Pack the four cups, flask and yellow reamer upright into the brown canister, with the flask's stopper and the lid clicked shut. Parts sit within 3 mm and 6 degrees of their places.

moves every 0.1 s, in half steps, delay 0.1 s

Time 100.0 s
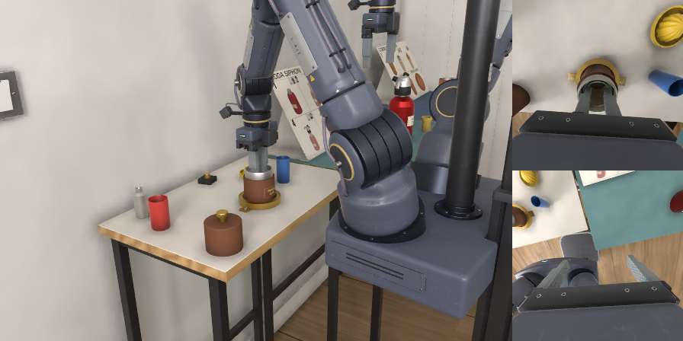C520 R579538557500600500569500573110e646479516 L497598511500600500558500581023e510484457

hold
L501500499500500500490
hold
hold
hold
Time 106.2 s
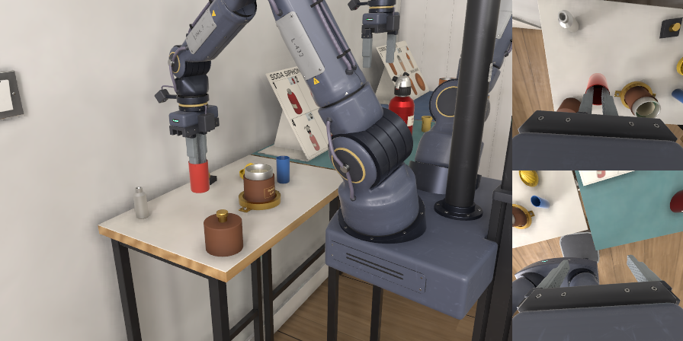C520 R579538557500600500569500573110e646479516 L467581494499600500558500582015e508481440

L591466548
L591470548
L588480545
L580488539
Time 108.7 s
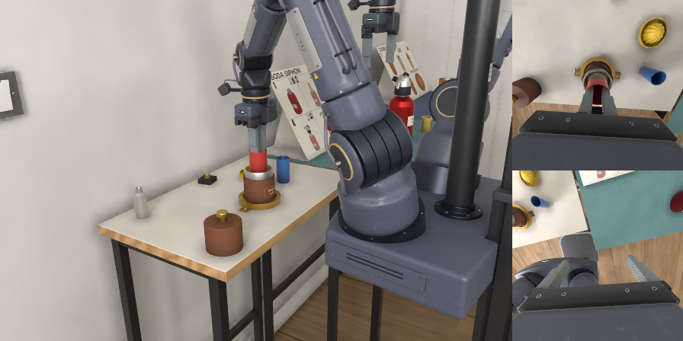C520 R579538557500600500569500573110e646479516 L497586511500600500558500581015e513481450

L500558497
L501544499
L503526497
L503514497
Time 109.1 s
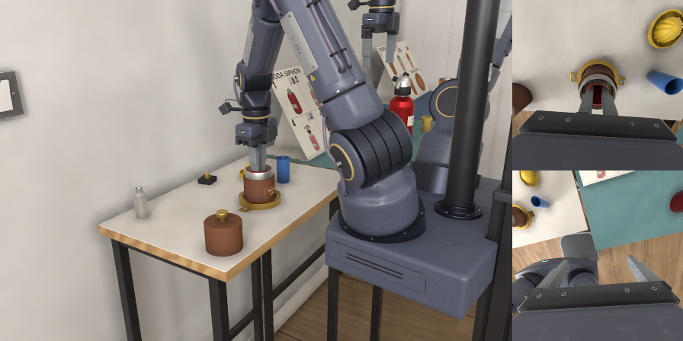C520 R579538557500600500569500573110e646479516 L497596511500600500558500581015e510483456

L500504500
hold
hold
L500500497500500500492
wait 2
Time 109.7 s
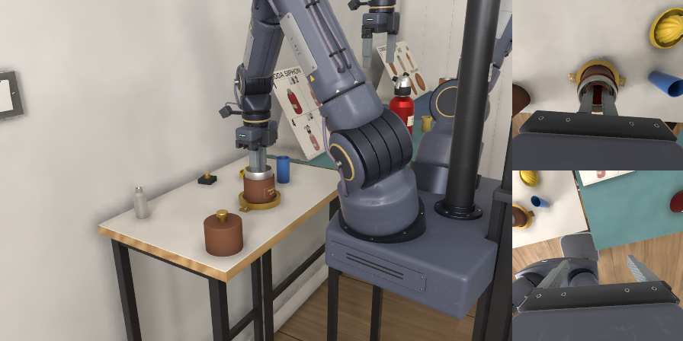C520 R579538557500600500569500573110e646479516 L496597511500600500558500581015e510483456

hold
hold
L501498499
hold
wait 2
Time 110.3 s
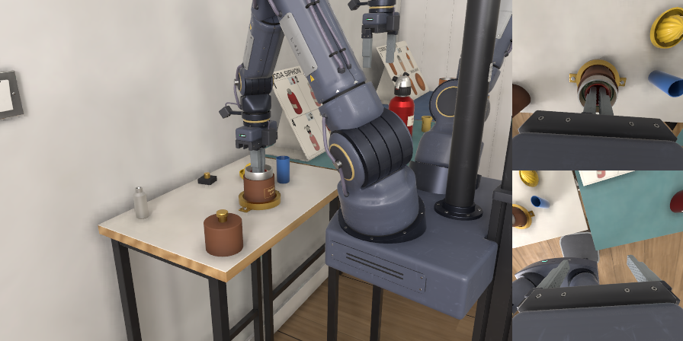C520 R579538557500600500569500573110e646479516 L496597511500600500558500581005e510483456

L501482499
L501462499
L506442506
L511434517500500500505
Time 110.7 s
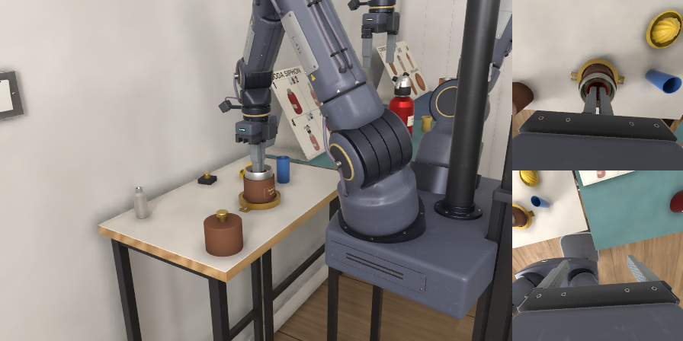C520 R579538557500600500569500573110e646479516 L497590511500600500558500582005e512482453

L523460541500500500505
L536494566500500500505
L548520584499500499496
L550528591
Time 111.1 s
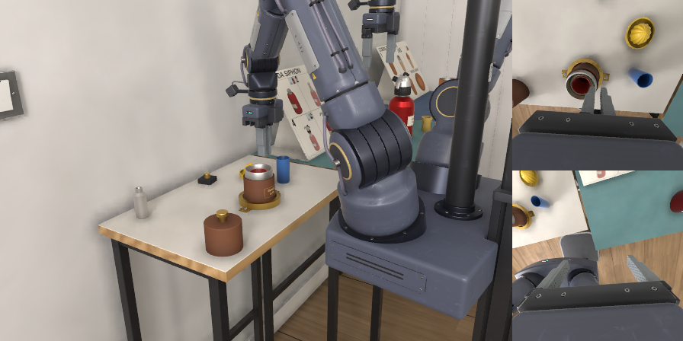C520 R579538557500600500569500573110e646479516 L503587524500600500558500582010e514483461

L550530588
L545526578
L534520559
L522518540
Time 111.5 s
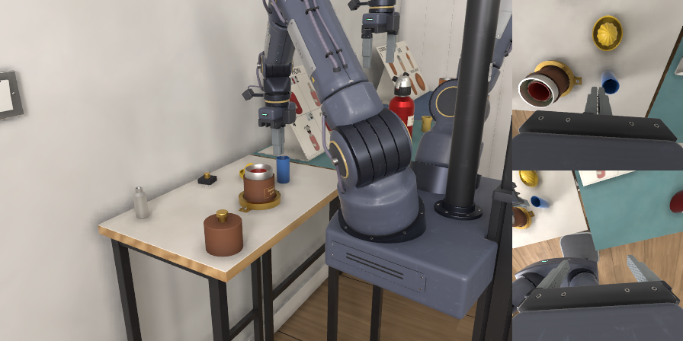C520 R579538557500600500569500573110e646479516 L512593540500600499558501582002e517490476

L510514519
L504510507
hold
hold
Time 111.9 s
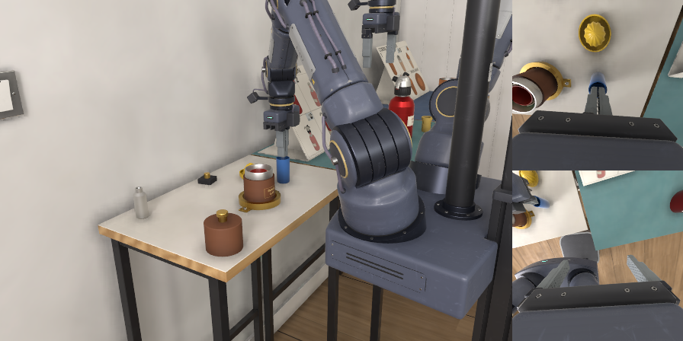C520 R579538557500600500569500573110e646479516 L513595543500600500558500582002e517491479

L500500497
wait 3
L500500497
L500504497e492502500
L500506497
L500508497
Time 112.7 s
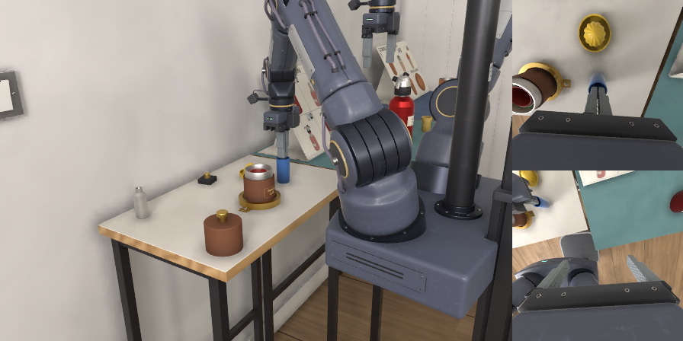C520 R579538557500600500569500573110e646479516 L513596543500600500558500582002e516492480

L501508499
L501510499
L500510497
L500510497
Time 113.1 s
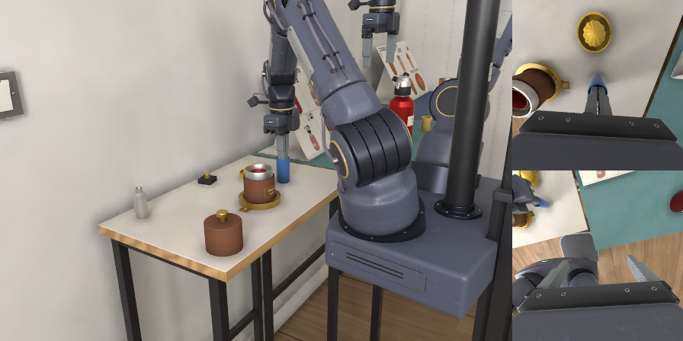C520 R579538557500600500569500573110e646479516 L513598543500600500558500582002e516493481

L500506497501500501508
hold
hold
hold
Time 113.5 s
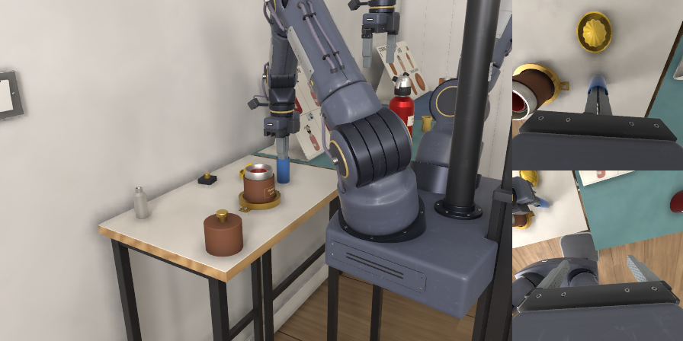C520 R579538557500600500569500573110e646479516 L513599543500600500558500582007e516493481

hold
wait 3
L500484497
L497464491
L489438477
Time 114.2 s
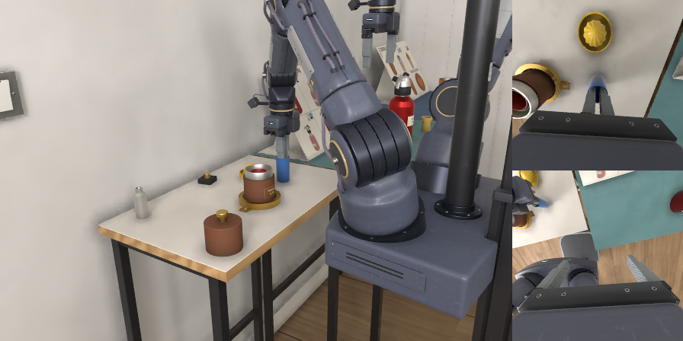C520 R579538557500600500569500573110e646479516 L513596543500600500558500582007e516491479

L479422456
L468418439
L462426426
L456434417
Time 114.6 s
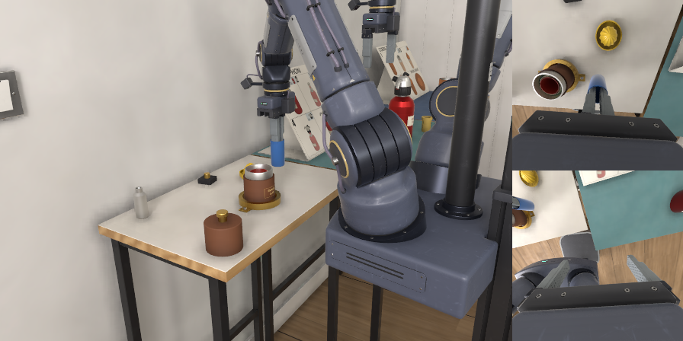C520 R579538557500600500569500573110e646479516 L507580531500600501558500582007e515483463

L456446414
L456462414
L460480422
L471502442
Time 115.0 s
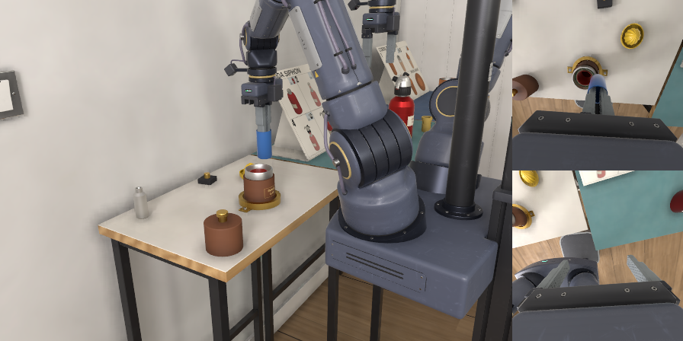C520 R579538557500600500569500573110e646479516 L499572514500600501558500582007e515479446

L486518469
L495520489
L499514496
hold
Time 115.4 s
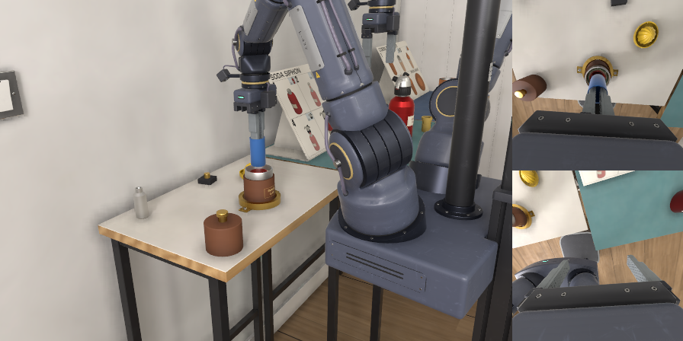C520 R579538557500600500569500573110e646479516 L496576510500600500558500581007e514479444

hold
hold
L501502499
L501506499
L501516499
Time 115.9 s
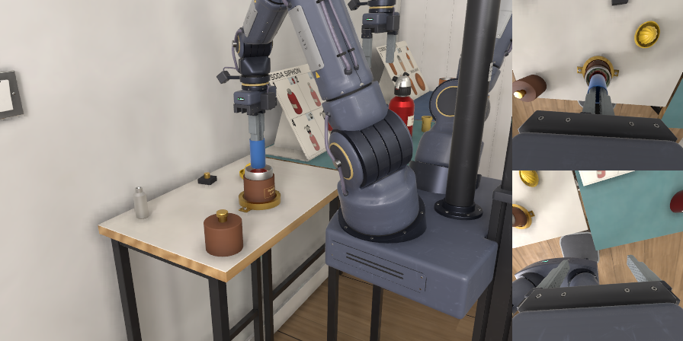C520 R579538557500600500569500573110e646479516 L497576510500600500558500582007e514479445

L501530499
L503550497
L503564497
L501566499
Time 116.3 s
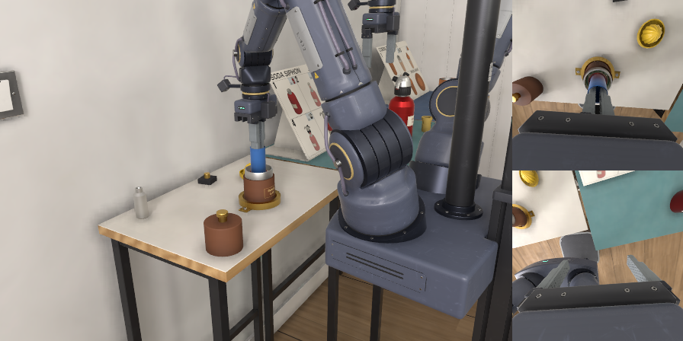C520 R579538557500600500569500573110e646479516 L497585510500600500558500582007e512481450

L501558499
L500540497
L500522497
L500508497
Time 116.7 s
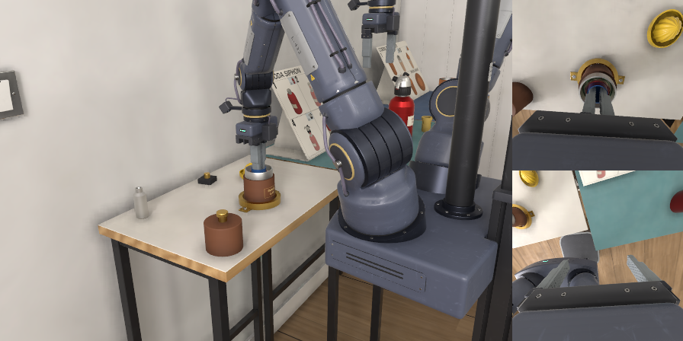C520 R579538557500600500569500573110e646479516 L497595510500600500558500582007e510483455

hold
hold
L501498499500500500497
hold
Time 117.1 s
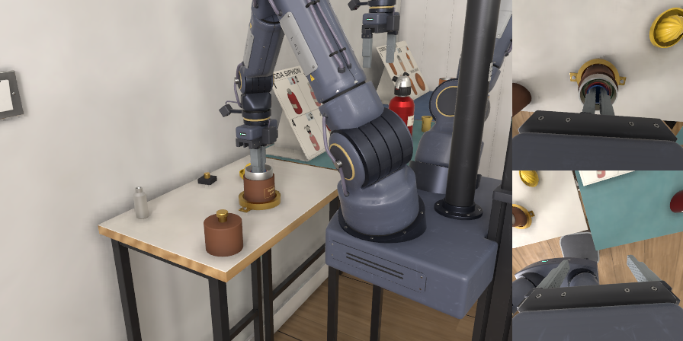C520 R579538557500600500569500573110e646479516 L497596510500600500558500582007e510483455

hold
L500500500500500500506
hold
hold
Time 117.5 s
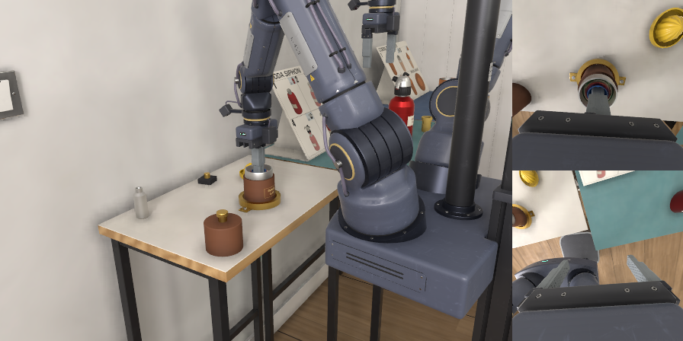C520 R579538557500600500569500573110e646479516 L497596511500600500558500582003e510483456

hold
hold
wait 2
L501484499
L501466499
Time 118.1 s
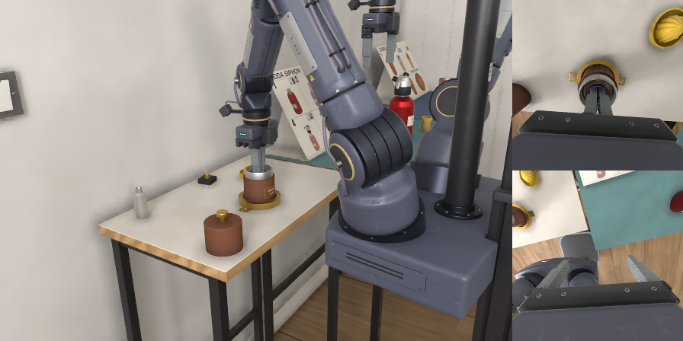C520 R579538557500600500569500573110e646479516 L497595511500600500558500582003e510483455

L496446504
L486436514500500500531
L466458533
L448492553
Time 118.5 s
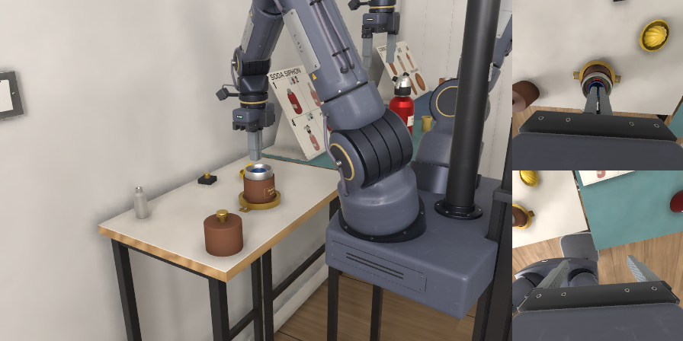C520 R579538557500600500569500573110e646479516 L493585514500600500558500582010e511481452

L438522566
L435538568
L434544567
L434544567
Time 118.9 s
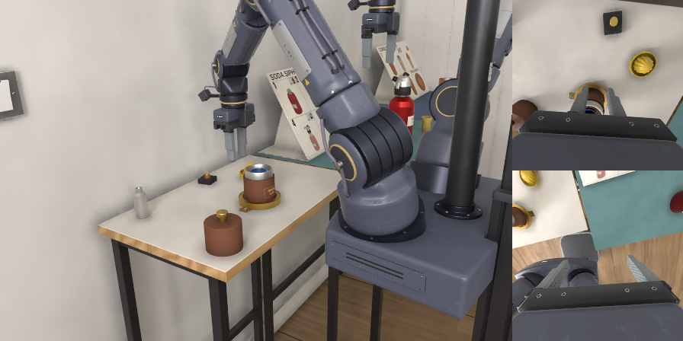C520 R579538557500600500569500573110e646479516 L479591528500600499558500582034e504491467

L435542568
L435544568
L441540563
L450534552
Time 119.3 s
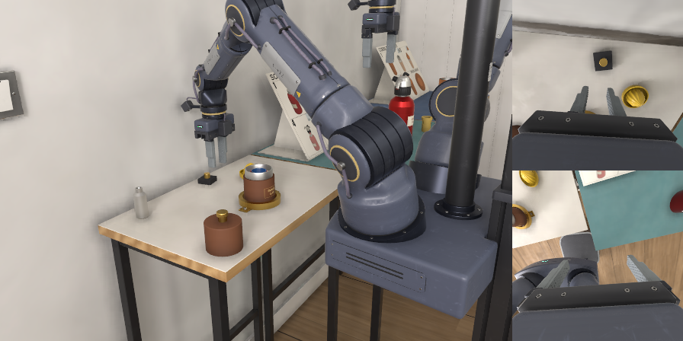C520 R579538557500600500569500573110e646479516 L466600542500600499558500582034e497505480

L463528536
L477522522
L489514511
L496510504
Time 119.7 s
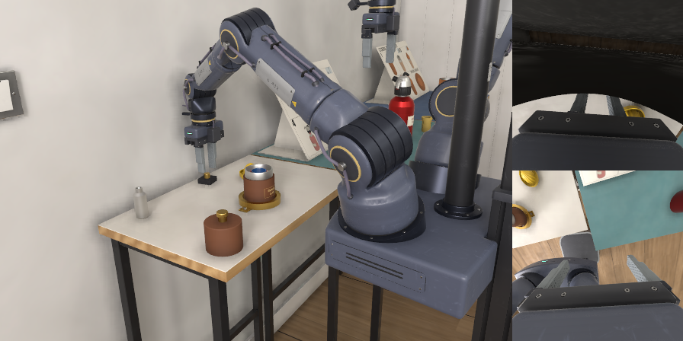C520 R579538557500600500569500573110e646479516 L460605548500600499558500582034e494513485

hold
L500500497
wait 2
L500500497
L500504494
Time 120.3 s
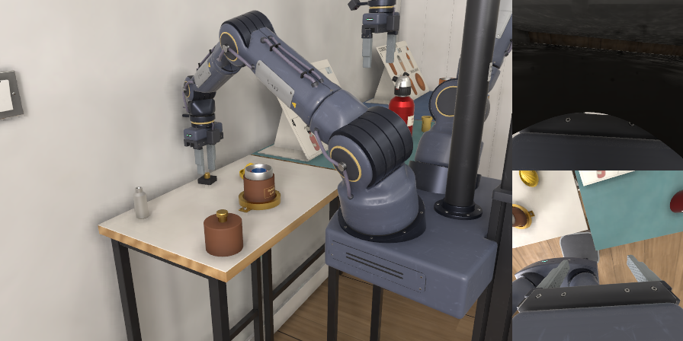C520 R579538557500600500569500573110e646479516 L460606548500600500558500582034e494514486

L500506494
L501508496
L501508499
L500510497
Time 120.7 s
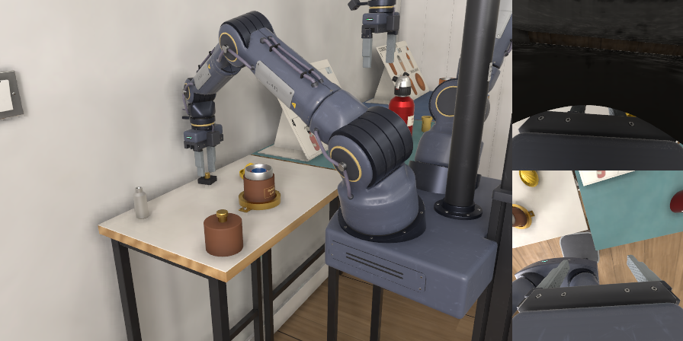C520 R579538557500600500569500573110e646479516 L460608547500600500558500582034e493514486

L499508499
hold
hold
L501496499500500500466
hold
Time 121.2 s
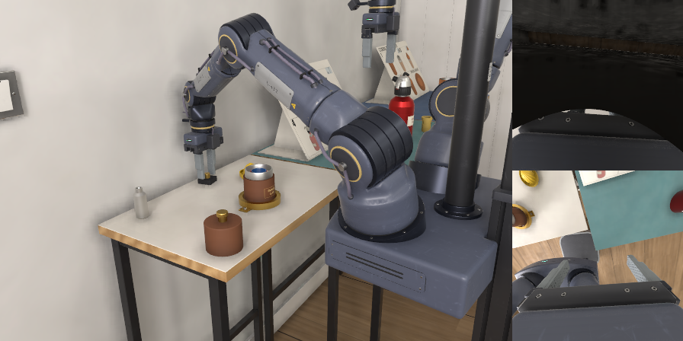C520 R579538557500600500569500573110e646479516 L460609548500600500558500582034e493515486

L501498499
hold
hold
hold
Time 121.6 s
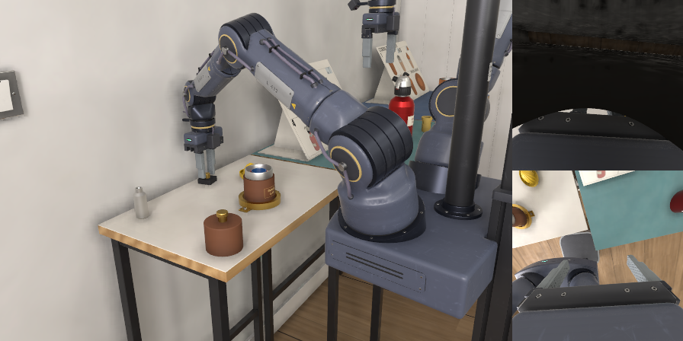C520 R579538557500600500569500573110e646479516 L460609548500600500558500582016e493515486

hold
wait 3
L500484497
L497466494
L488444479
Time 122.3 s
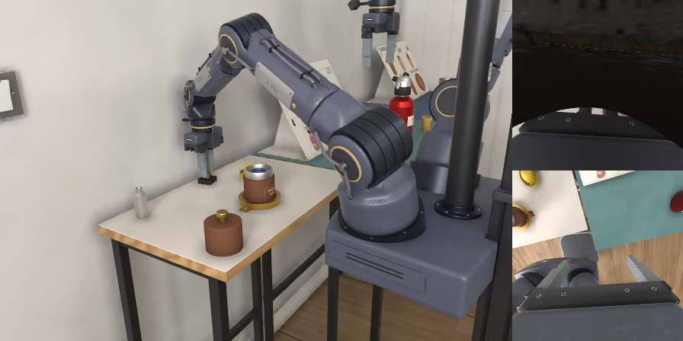C520 R579538557500600500569500573110e646479516 L460607547500600500558500582015e494513485

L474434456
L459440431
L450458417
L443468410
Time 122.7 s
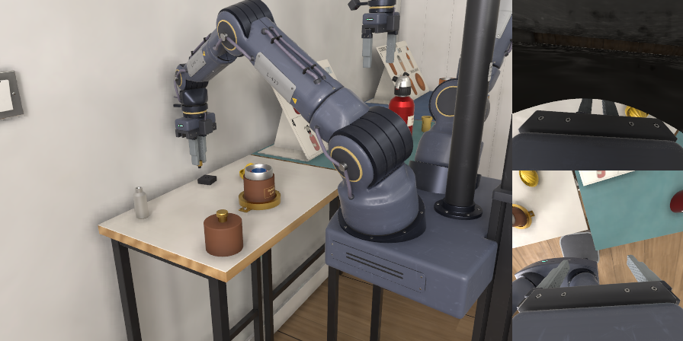C520 R579538557500600500569500573110e646479516 L454595537500600500558500582016e492505475

L445478411
L443484410
L442486409
L443486410
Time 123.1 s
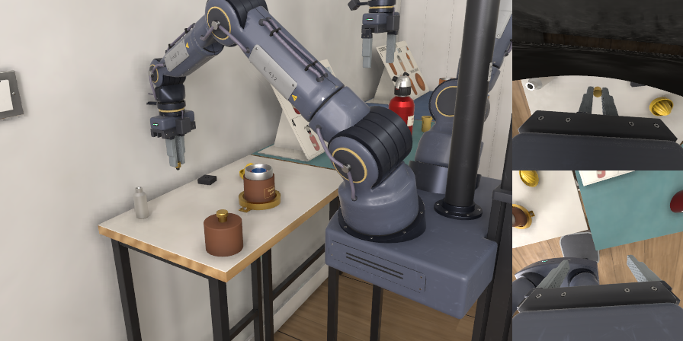C520 R579538557500600500569500573110e646479516 L442591519500600500558500582015e488501463

L442486409
L448488414
L453492426
L467500446
